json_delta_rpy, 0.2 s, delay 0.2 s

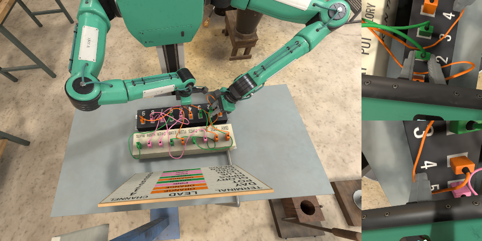R 358 53 57, 1 -3 -100, 100 -2 1, 0. L 424 183 87, 0 -52 -86, -100 1 -1, 24. Camera 818 36 818, -44 -2 -90, 9 99 -7

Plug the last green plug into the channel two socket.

{"left": {"position": {"x": -0.1, "y": -0.3, "z": -6.2}, "grip": 0.00}}
